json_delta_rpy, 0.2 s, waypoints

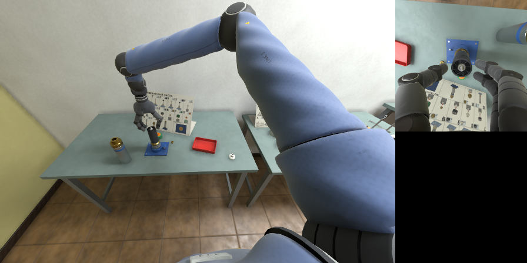R 806 75 205, 0 -1 -100, 24 97 -1, 59, tips 0 -41 176, 15 40 178, -15 40 178. Base. Head -16 41. Camera 139 -25 706, 72 -21 -66, -28 -96 0

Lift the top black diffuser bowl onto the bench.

{"arm": {"position": {"x": 0.4, "y": -1.9, "z": -16.3}, "rotation": {"roll": 0.5, "pitch": -0.2, "yaw": 0.1}, "thumb": {"thumb_x": 0.0, "thumb_y": -0.8, "thumb_z": -0.1}, "index": {"index_x": 0.0, "index_y": 0.1, "index_z": -0.1}, "middle": {"middle_x": 0.0, "middle_y": 0.1, "middle_z": -0.1}}, "head": {"pan": 0.2, "tilt": 0.0}}
